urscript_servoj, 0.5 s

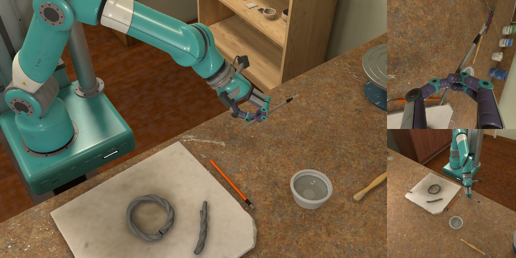R joints -44 24 89 -9 32 3, 455 383 114, 47 44 -77, 66 40 63, 0, tips 0 -7 108, 10 1 107, -10 5 109. Torso joints 496. Camera 952 -74 791, -59 34 -73, 54 84 -4
servoj([-0.7736, 0.4149, 1.5456, -0.1652, 0.5607, 0.0494])
rq_move(255)
set_thumb([0.000, -0.007, 0.108])
set_index([0.010, 0.001, 0.107])
set_middle([-0.010, 0.005, 0.109])
set_torso([0.496])

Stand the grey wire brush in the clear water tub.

servoj([-0.6359, 0.6157, 1.1657, -0.2652, 0.7181, -0.5365])
rq_move(254)
set_thumb([0.000, 0.002, 0.102])
set_index([0.010, -0.005, 0.103])
set_middle([-0.010, -0.006, 0.101])
